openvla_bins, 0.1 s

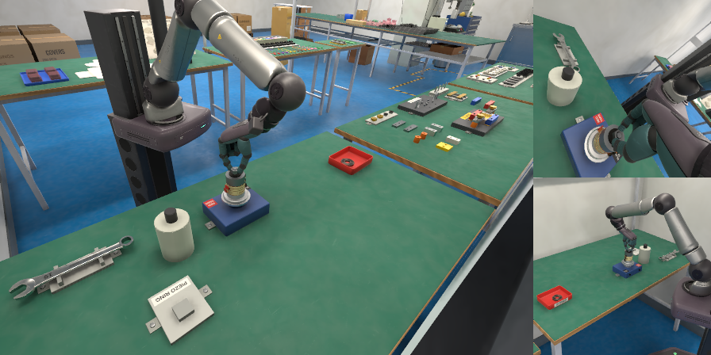R -80 -26 695, -5 81 59, -94 -24 24, 6, tips 17 32 124, 15 61 126, 6 45 62, -10 43 56, -22 42 51. Base. Camera 542, 4 -81 -58

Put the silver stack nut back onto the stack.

128 128 129 127 127 127 0 128 122 130 127 134 130 128 128 128 128 128 128 128 128 128 128 128 128
